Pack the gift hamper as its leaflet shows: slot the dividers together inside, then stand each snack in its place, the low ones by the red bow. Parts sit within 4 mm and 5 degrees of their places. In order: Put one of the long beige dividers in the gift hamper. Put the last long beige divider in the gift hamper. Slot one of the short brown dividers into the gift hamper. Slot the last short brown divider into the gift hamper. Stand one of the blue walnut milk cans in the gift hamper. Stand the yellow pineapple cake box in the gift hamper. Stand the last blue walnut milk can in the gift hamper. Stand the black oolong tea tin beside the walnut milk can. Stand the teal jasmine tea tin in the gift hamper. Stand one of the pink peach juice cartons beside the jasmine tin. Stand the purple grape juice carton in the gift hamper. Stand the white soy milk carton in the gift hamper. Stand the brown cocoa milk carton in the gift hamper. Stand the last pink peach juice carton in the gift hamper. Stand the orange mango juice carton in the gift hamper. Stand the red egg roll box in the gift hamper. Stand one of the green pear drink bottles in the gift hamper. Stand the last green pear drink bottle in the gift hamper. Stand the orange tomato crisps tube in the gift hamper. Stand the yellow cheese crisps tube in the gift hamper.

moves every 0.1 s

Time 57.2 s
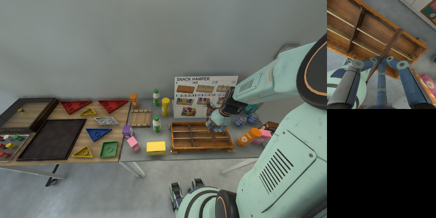C551 R574644329496600500600504503000t500490646i505504646m494504646e559516276

R508515498
R502507499
R500502499
R500501500
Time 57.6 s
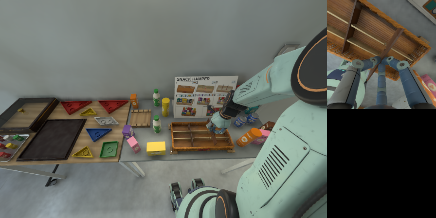C551 R576647329497600499600503503000t500490646i505504646m494504646e560517278

hold
hold
hold
R500501501500500501500
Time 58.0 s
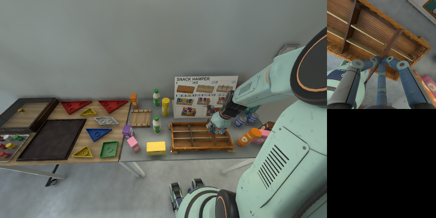C551 R576647329497600500600503503000t500490646i505504646m494504646e560517279

R500502501500500503500
R500503500501500503500
R500503499504500501500
R500505499504500500500
